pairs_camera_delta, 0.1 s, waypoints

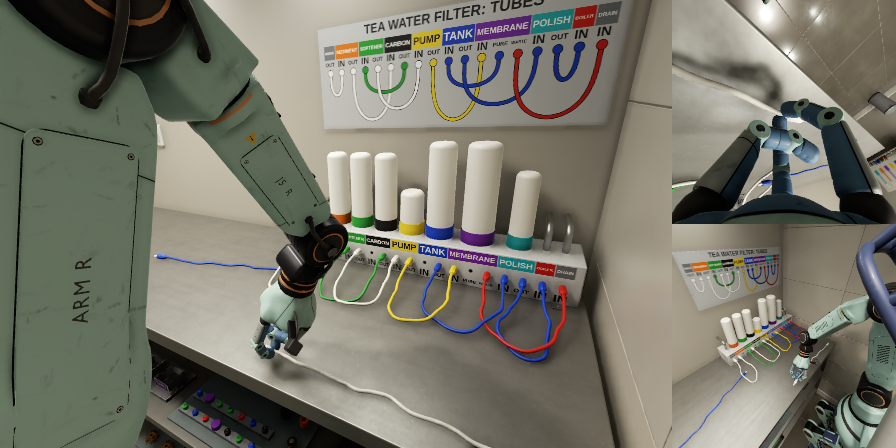R -112 221 586, -33 83 45, -89 -43 15, 15, tips 0 29 102, 9 -1 143, -9 -1 142. Base. Camera 430, -6 -93 -35

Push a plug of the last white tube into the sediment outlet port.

position x=+8 y=-42 z=+14 rotation rx=+0.5 ry=+6.2 rz=+2.2 grip=+3 thumb thumb_x=+0 thumb_y=-1 thumb_z=+0 index index_x=-20 index_y=-3 index_z=-12 middle middle_x=+18 middle_y=-1 middle_z=-10 | base forward=+0 left=+0 turn_left=+0.0
